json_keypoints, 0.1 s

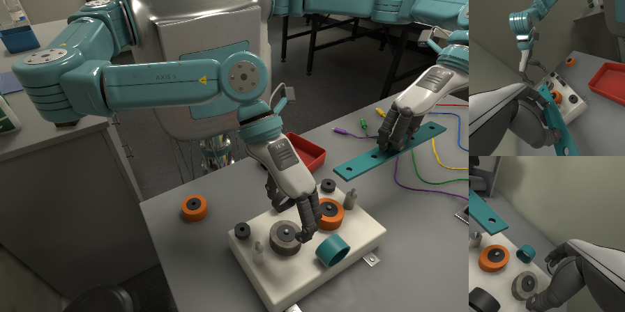R 577 -66 157, 0 0 -100, 100 8 0, 74, tips 15 2 125, 21 91 125, 4 91 125. L 558 184 197, 0 0 -100, -12 99 0, 28, tips 15 -21 124, 21 -77 126, 4 -51 124. Base. Camera 796 -241 523, -70 28 -66, 42 91 -6
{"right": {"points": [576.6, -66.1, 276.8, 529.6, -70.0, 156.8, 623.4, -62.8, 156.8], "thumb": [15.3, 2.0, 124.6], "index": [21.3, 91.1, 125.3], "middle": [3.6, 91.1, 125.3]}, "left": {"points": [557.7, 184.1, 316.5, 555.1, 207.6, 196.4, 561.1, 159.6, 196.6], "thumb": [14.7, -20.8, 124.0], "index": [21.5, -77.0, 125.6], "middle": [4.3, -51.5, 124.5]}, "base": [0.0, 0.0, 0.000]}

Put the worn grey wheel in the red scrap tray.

{"right": {"points": [576.3, -65.2, 269.8, 529.5, -69.0, 149.8, 623.0, -61.8, 149.8], "thumb": [15.6, 2.1, 124.5], "index": [21.2, 91.3, 125.2], "middle": [3.6, 91.3, 125.3]}, "left": {"points": [557.7, 184.2, 316.6, 556.0, 200.2, 196.5, 560.1, 167.1, 196.6], "thumb": [16.4, -34.4, 121.1], "index": [20.7, -63.7, 123.4], "middle": [4.3, -52.3, 124.9]}, "base": [-0.1, -0.1, 0.000]}
